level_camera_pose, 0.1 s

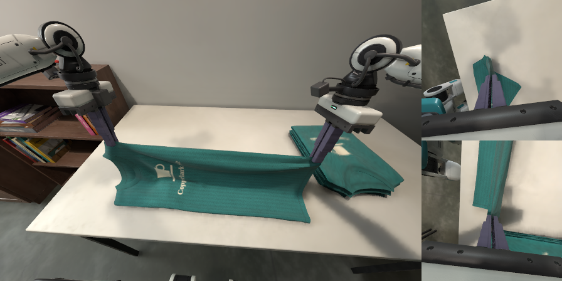R 313 326 262, -2 98 -19, 7 19 98, 4. L -313 312 316, -1 99 -15, 7 15 99, 4. Base. Camera 507, 0 70 71, 100 0 0
R578581316498598481507519598004 L422578329499599485507515599004 B500500500

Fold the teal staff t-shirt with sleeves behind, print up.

R579586319498598480507520598001 L422582333499599485507516599001
